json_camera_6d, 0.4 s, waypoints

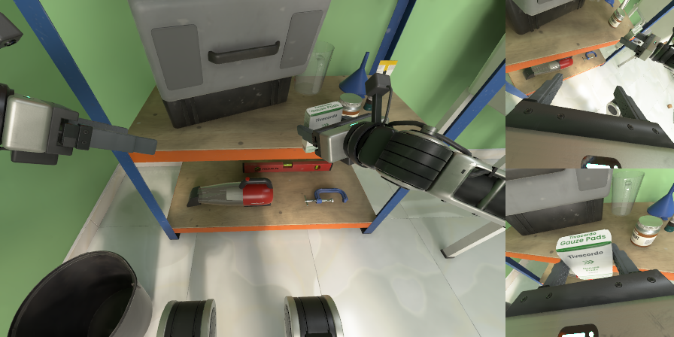R 141 -91 445, -26 -39 88, 94 -31 14, 71. L -180 -44 311, 62 8 78, 74 26 -62, 95. Camera 373, 0 -68 -73
{"right": {"position": [0.141, -0.091, 0.445], "rotation": [-0.222, -0.867, -0.446, 0.941, -0.311, 0.136], "gripper": 0.071}, "left": {"position": [-0.180, -0.044, 0.311], "rotation": [0.257, -0.961, -0.102, 0.740, 0.264, -0.619], "gripper": 0.095}}

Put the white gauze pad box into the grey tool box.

{"right": {"position": [0.050, -0.066, 0.421], "rotation": [-0.341, -0.806, -0.483, 0.814, -0.510, 0.276], "gripper": 0.068}, "left": {"position": [-0.127, -0.051, 0.328], "rotation": [0.366, -0.922, -0.130, 0.748, 0.374, -0.548], "gripper": 0.054}}
